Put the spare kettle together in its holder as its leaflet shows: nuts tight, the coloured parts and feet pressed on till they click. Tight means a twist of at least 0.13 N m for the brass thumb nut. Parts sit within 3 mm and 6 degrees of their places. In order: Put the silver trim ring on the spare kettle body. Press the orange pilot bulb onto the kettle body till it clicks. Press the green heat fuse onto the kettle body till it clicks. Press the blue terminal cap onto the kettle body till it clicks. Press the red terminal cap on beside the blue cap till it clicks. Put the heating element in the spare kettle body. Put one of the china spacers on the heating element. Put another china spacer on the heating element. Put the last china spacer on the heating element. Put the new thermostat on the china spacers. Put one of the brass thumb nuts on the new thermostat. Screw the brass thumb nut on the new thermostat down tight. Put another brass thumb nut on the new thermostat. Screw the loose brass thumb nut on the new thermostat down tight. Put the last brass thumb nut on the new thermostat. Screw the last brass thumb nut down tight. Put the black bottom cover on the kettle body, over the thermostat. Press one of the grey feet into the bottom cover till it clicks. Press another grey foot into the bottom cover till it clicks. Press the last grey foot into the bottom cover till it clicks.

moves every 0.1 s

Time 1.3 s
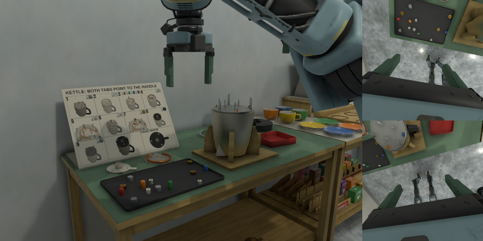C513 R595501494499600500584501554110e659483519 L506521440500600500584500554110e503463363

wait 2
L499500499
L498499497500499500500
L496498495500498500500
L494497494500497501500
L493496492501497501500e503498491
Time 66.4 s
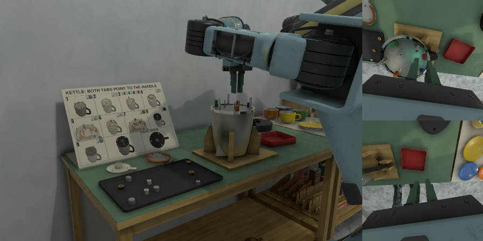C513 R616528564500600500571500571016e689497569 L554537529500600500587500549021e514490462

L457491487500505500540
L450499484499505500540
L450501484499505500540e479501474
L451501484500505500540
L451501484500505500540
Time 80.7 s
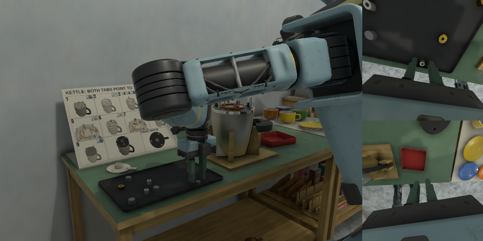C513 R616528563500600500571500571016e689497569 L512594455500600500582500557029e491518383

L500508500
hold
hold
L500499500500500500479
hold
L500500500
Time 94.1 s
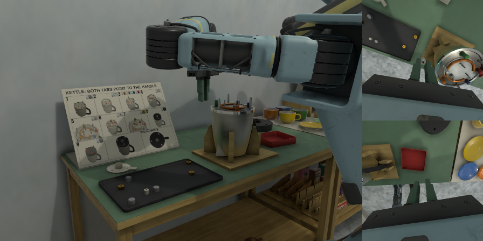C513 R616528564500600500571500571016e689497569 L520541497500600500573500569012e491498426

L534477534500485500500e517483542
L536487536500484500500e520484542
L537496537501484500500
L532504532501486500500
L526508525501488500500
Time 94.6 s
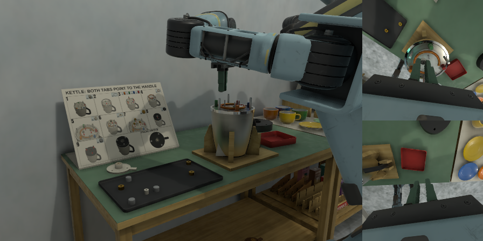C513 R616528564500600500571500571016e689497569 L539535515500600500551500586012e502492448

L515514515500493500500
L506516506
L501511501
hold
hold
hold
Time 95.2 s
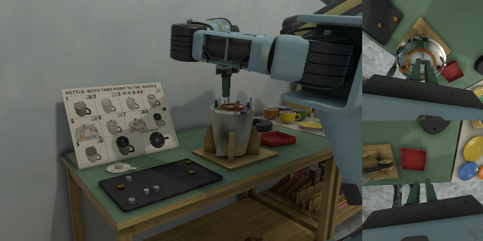C513 R616528563500600500571500571016e689497569 L543540519500600500545500589012e504495452

L500501500500499500500
hold
L500500500500500500500
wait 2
L500501500
L501504499
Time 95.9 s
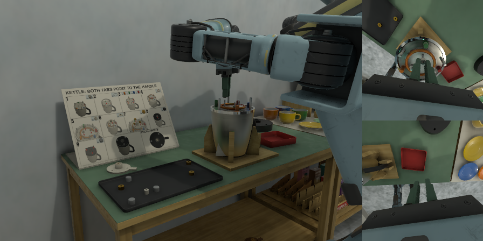C513 R616528564500600500571500571016e689497569 L543541519500600500545500590012e504495452

L501506499
L500506500
L500506500
L500506500
L500505500
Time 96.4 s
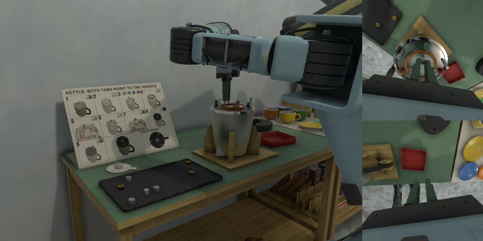C513 R616528564500600500571500571016e689497569 L543544519500600500545500590012e504497452

L500505500
L500506500
L500506500
L500506500
L500506500
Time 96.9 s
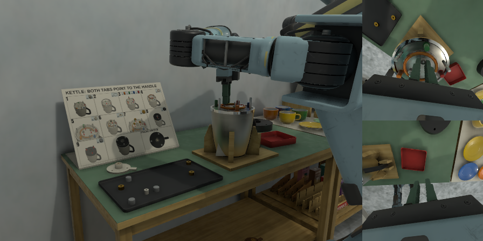C513 R616528564500600500571500571016e689497569 L543547519500600500545500590012e503498452

L500506500
L500505500
L500506499
L500506499
L500505500
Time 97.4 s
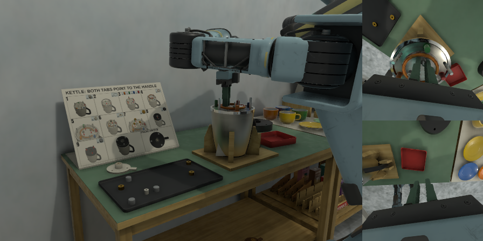C513 R616528563500600500571500571016e689497569 L543549519500600500545500590012e503500452

L500500500
hold
hold
hold
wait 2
L500500500500500500514
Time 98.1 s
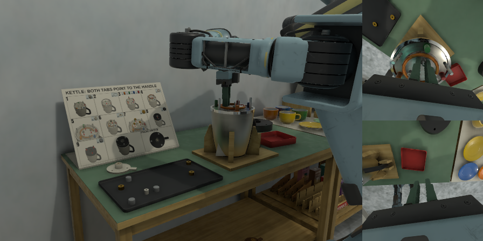C513 R616528563500600500571500571016e689497569 L543549519500600500545500590012e503500452

L500500500500500500506
hold
hold
hold
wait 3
L500490500
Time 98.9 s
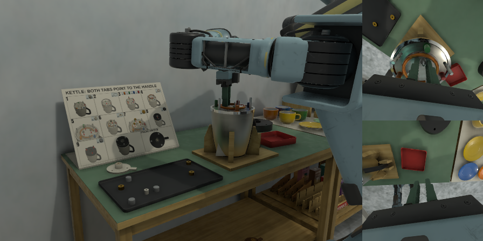C513 R616528564500600500571500571016e689497569 L543549519500600500545500590018e503500452

L499478500
L496466496500502500500
L491463490500505500500
L481474477500511500500
L471491465500516500511e479498464
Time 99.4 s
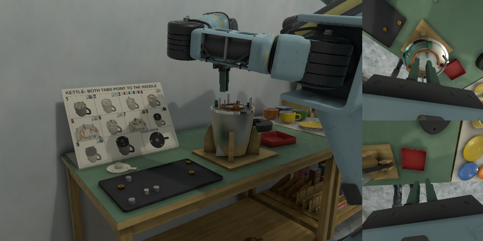C513 R616528564500600500571500571016e689497569 L539535514500600500552500585018e501493447

L466502459500518500500e476505455
L466506459500518500500e479509455
L468511461500518500500e482511454
L469517462499518499500e486512456
L469521463499517500500
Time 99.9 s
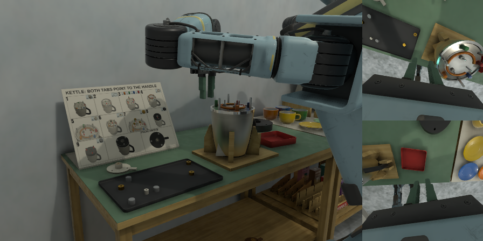C513 R616528564500600500571500571016e689497569 L521539493500600500578500563029e490498422

L470524464500516500500
L471527464500516500500
L471527465500516500500
L471527465500516500500
L471527465499516500500
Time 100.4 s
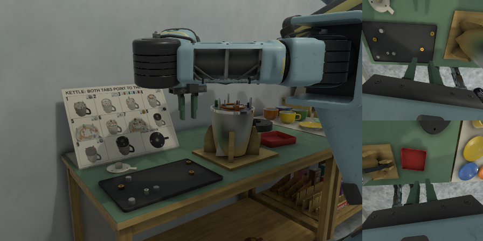C513 R616528564500600500571500571016e689497569 L504553474500600500593500537029e487507398

L471527465500516500500e505507460
L471527464500516501500e507505461
L471527464500516501500e509506463
L471527465500516500500e510505467
L471527465500516500500
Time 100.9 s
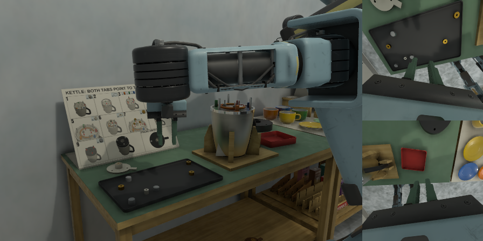C513 R616527563500600500571500571016e689497569 L488568455500600500600500507029e491510377

L471527465500516500500
L473527467500515501500
L477526472500513501500
L486524482500508500500
L494519492500503500500
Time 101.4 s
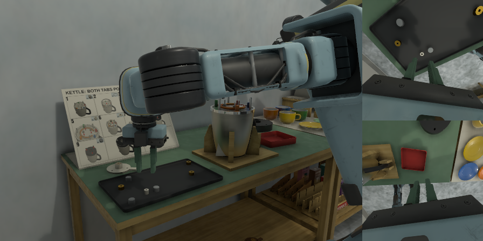C513 R616528563500600500571500571016e689497569 L475582440500600500599500483029e496513366

L498511498
hold
hold
hold
hold
L500503500500504500500
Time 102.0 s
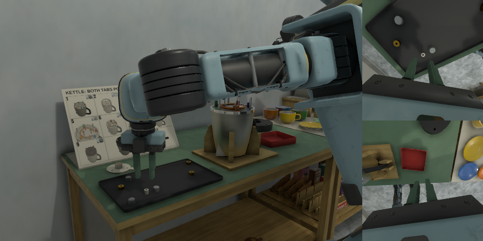C513 R616528564500600500571500571016e689497569 L475585440500600500598500482029e496513366

L500506500500508500500
L500509500500513500500
L500511500500515500500
L500514500500513500500
L500516500500510500500
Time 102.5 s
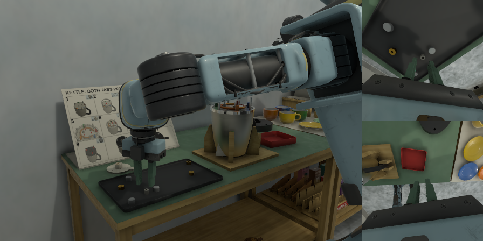C513 R616528564500600500571500571016e689497569 L475591440500600500592500460029e496515367

L499516500
L500516499
L500510500
hold
L500500500
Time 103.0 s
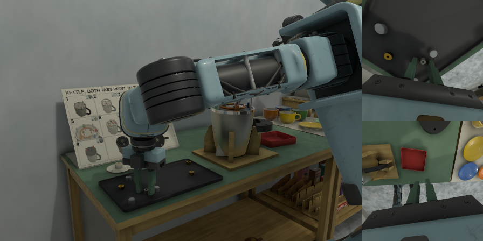C513 R616528564500600500571500571016e689497569 L474596440500600500591500458029e495517369

L500500500500501500480
hold
L500500500500500500500
hold
L500500500500500500495
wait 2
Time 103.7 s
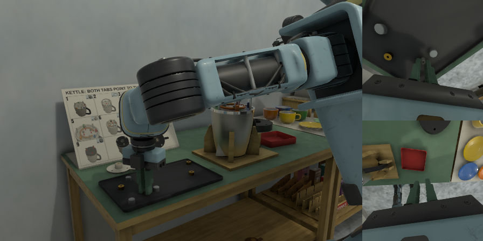C513 R616528564500600500571500571016e689497569 L474596440500600500590500457012e495517369

L501490500500500500504
L502479502e500491498
L508469509500501500500
L515464517500503500500
L523466525500505500500
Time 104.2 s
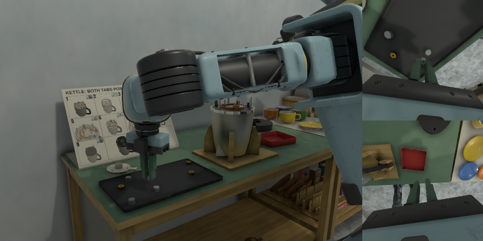C513 R616528563500600500571500571016e689497569 L478584443499600500589501455012e495513369

L528470531500506499500
L530472533500506499500
L531472533500506499500e490494528
L530473532500506500500e490491530
L530472533500506500500
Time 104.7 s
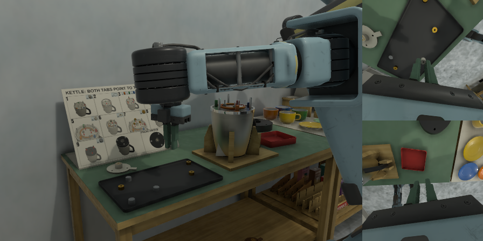C513 R616528563500600500571500571016e689497569 L494568460499600500584501445012e490510382

L530473532500506499500
L530472532500506499500
L530473532500506500500
L531473533500506500500
L531472533500506499500e500486542
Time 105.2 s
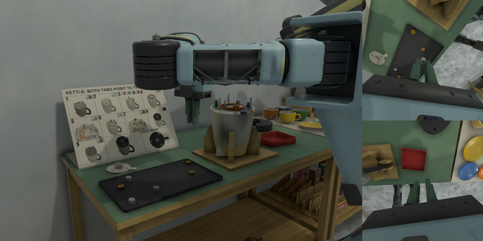C513 R616528563500600500571500571016e689497569 L511553477499600500577500436012e487506403

L530472532500506499500e503483542
L530472532500506500500
L531474532500506500500
L532477533501506500500
L532481534501507500500
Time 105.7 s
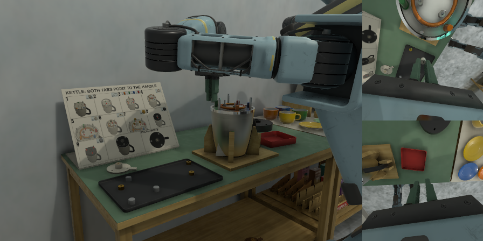C513 R616528564500600500571500571016e689497569 L528539494500600500569500428012e491498427

L533485536501507500500e518486544
L535490537500507500500
L535495537500507500500
L535500537501507500500
L529505531501506500500
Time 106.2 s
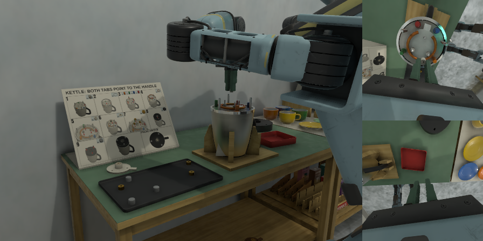C513 R616528564500600500571500571016e689497569 L547534513499600499559500419012e503494451

L522510523501505500500
L513514513
L505516505e503506505
L501510501e499502499
L500504500
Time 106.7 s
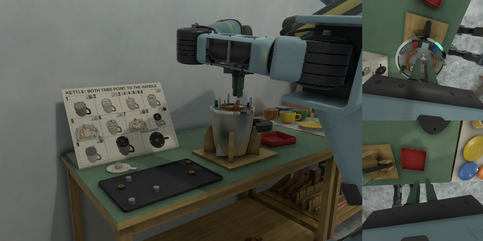C513 R616528563500600500571500571016e689497569 L554541520500600500555500417012e508497457

hold
hold
hold
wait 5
L500502499
L500505499
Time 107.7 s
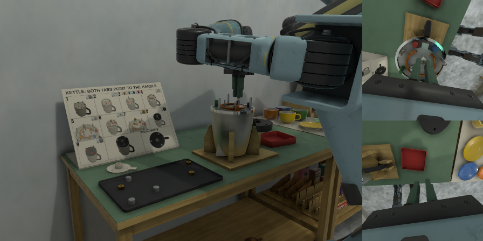C513 R616528564500600500571500571016e689497569 L554541519500600500555501417012e508497457

L500506500
L500506500
L500506500
L500506500
L500505500
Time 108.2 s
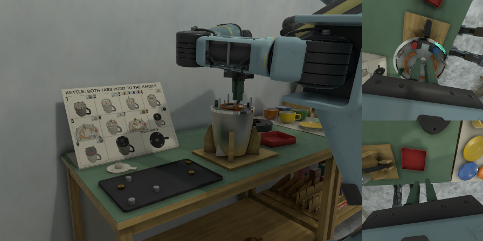C513 R616528564500600500571500571016e689497569 L554544519500600500555500417012e508499457

L500506500
L500506500
L500506500
L500506500
L500506500
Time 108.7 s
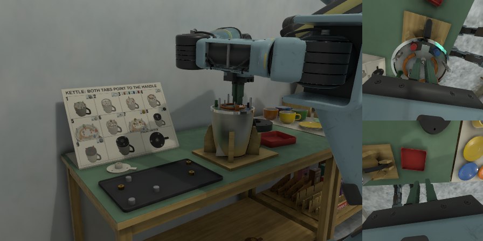C513 R616528564500600500571500571016e689497569 L554548519500600500555500417012e507501457

L499505500
L500505500
L500506500
L500506499
L500500500
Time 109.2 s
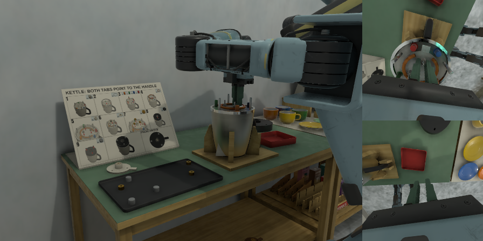C513 R616528563500600500571500571016e689497569 L554549520500600501555501417012e507502457

hold
hold
hold
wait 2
L500500500500500500514
L500500500499500500506
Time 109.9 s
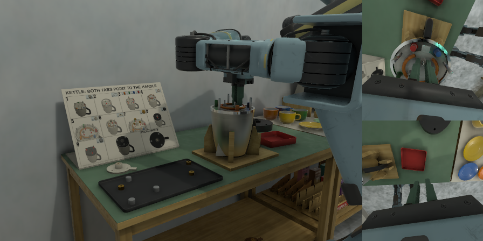C513 R616528564500600500571500571016e689497569 L554549520500600500555500417020e507502457

hold
hold
hold
hold
L500490500
L499478500
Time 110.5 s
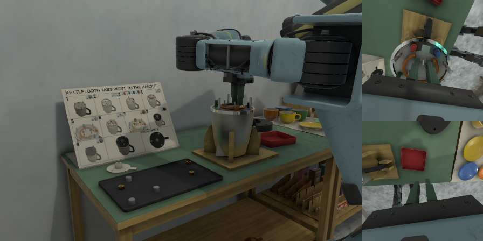C513 R616528564500600500571500571016e689497569 L554548519500600499555500417018e508501457

L495467499
L488464496500499499500
L472475490500497499500
L457491485500496500528e480496472
L451500483500495500500e479500469
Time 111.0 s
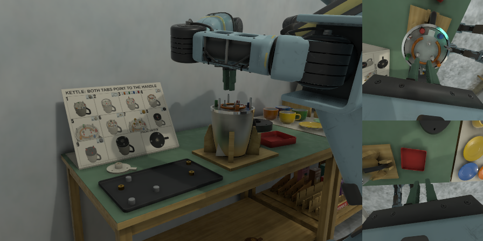C513 R616528564500600500571500571016e689497569 L542534516500600500558500419022e503495450

L451502483500495500500e481504470
L452506483499496500500e483506470
L452510483499496500500e485508471
L453514484500495501500e487508472
L455520484500495501500e489510475
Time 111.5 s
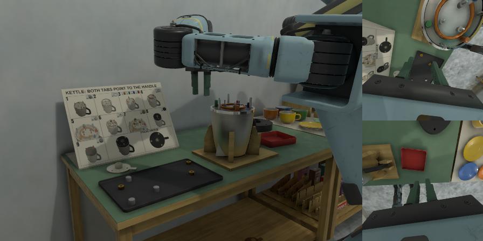C513 R616528564500600500571500571016e689497569 L516538507501600499565499424046e494498434

L456523484500496501500
L457525485500496500500
L457525485500496500500
L457525485500496501500
L457525484500496501500
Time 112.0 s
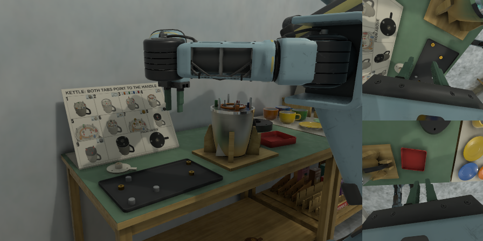C513 R616528563500600500571500571016e689497569 L492551500500600500571499430046e489505422

L457525484500496500500e497508486
L457525485500496500500
L457525485500496501500
L458526484500496501500
L457525484500496501500
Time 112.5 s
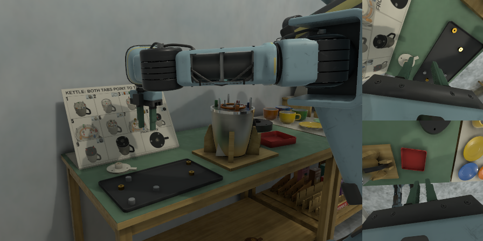C513 R616528564500600500571500571016e689497569 L471563493501600499576499434046e489511417

L457524484500496501500
L458524485500496501500
L462525486500496501500
L468525489500497501500
L479522493500498501500
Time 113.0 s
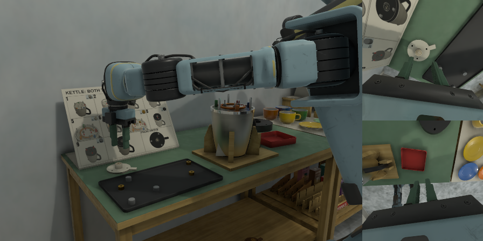C513 R616528563500600500571500571016e689497569 L447579485501600499581499441046e490517420

L491518497
L498511500e500501503
hold
hold
hold
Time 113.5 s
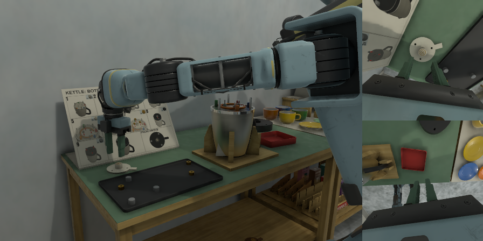C513 R616528564500600500571500571016e689497569 L445584484500600499581500441046e490518422

hold
L501508503
L503516506
L504521508500501500500
L503521507
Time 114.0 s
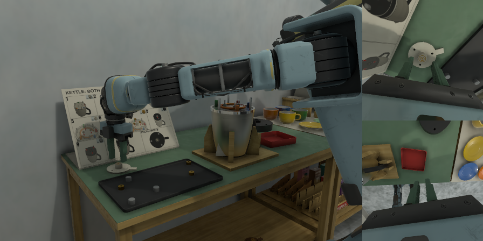C513 R616528564500600500571500571016e689497569 L446590487500600500581500441046e492521425

L502519504
L500514501
L500507500
hold
hold
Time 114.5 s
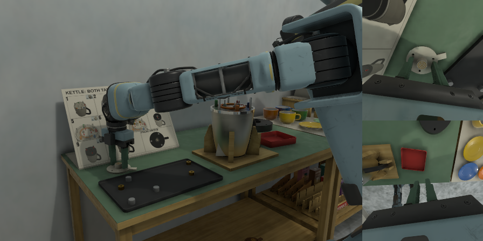C513 R616528563500600500571500571016e689497569 L447595487500600500581500441046e493525428

L500500500500500500472
hold
hold
hold
hold
hold
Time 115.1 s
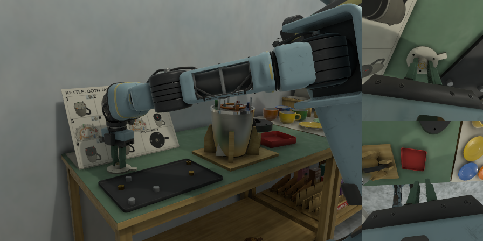C513 R616528564500600500571500571016e689497569 L447596487500600500580500441024e493525428

L500489500500500500492
L501477501
L510466504500498500500
L522461508500496500500
L532462511500494499500e494480485
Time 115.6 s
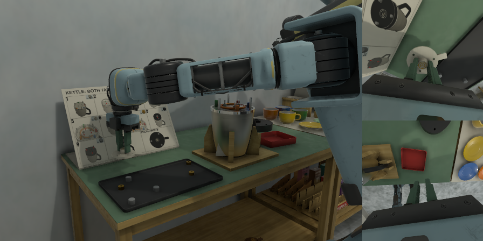C513 R616528563500600500571500571016e689497569 L453580489499600500583501444024e490519422

L539465513500492499500
L543468513500491499500
L543468514500492499500
L543468514500492499500
L543467514500491499500
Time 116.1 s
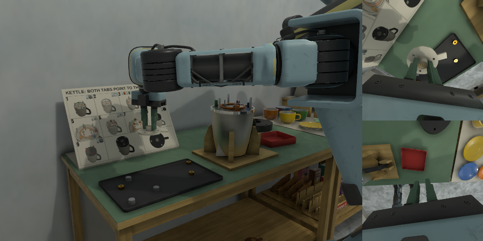C513 R616528563500600500571500571016e689497569 L475563496500600500591500457024e489511419

L543468514500491499500e501485508
L543467515500492499500e502483512
L543467514499492499500
L543468514499492499500
L543468514500491500500
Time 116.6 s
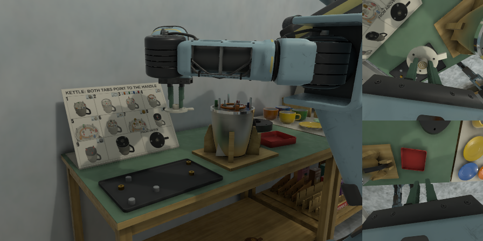C513 R616528564500600500571500571016e689497569 L496547502500600499596500471024e490503425

L544469514500491500500
L545472514500491500500e509483522
L547478515500491499500e511484525
L550484516500491499500e512487525
L551491516500490500500
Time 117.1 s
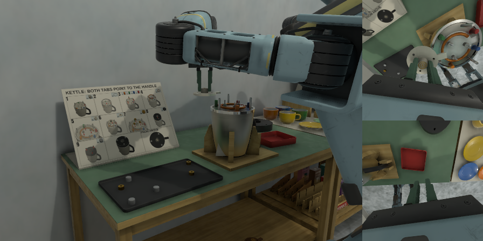C513 R616528564500600500571500571016e689497569 L524533509500600499599500490024e495495437

L552495516500489500500
L551499515500490499500
L544504513500492499500
L535508510500493500500
L521514506
